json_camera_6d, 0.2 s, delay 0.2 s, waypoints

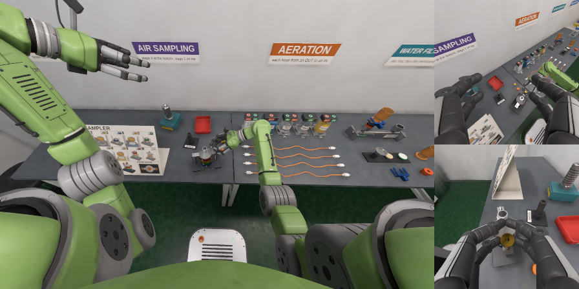R -17 11 763, -83 32 45, -1 -82 57, 0, tips 18 -8 146, 18 5 146, -18 19 146, -18 -17 146. L -235 -225 407, 56 -16 81, 73 56 -39, 85, tips 18 50 147, 18 -50 147, -18 -50 147, -18 50 147. Base. Camera 800, 0 -57 -82
{"right": {"position": [-0.017, 0.011, 0.763], "rotation": [-0.554, -0.471, -0.687, -0.010, -0.821, 0.571], "gripper": 0.000, "thumb": [0.018, -0.008, 0.146], "index": [0.018, 0.005, 0.146], "middle": [-0.018, 0.019, 0.146], "ring": [-0.018, -0.017, 0.146]}, "left": {"position": [-0.235, -0.225, 0.407], "rotation": [0.388, -0.814, -0.432, 0.733, 0.557, -0.391], "gripper": 0.085, "thumb": [0.018, 0.050, 0.147], "index": [0.018, -0.050, 0.147], "middle": [-0.018, -0.050, 0.147], "ring": [-0.018, 0.050, 0.147]}, "base": [0.000, 0.000, 0.000]}

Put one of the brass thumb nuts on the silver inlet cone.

{"right": {"position": [-0.012, 0.014, 0.767], "rotation": [-0.553, -0.479, -0.682, 0.000, -0.818, 0.575], "gripper": 0.000, "thumb": [0.018, -0.006, 0.145], "index": [0.018, 0.002, 0.144], "middle": [-0.018, 0.014, 0.145], "ring": [-0.018, -0.012, 0.145]}, "left": {"position": [-0.236, -0.225, 0.408], "rotation": [0.388, -0.814, -0.432, 0.733, 0.557, -0.391], "gripper": 0.085, "thumb": [0.018, 0.050, 0.147], "index": [0.018, -0.051, 0.146], "middle": [-0.018, -0.051, 0.147], "ring": [-0.018, 0.051, 0.147]}, "base": [0.000, 0.000, 0.000]}
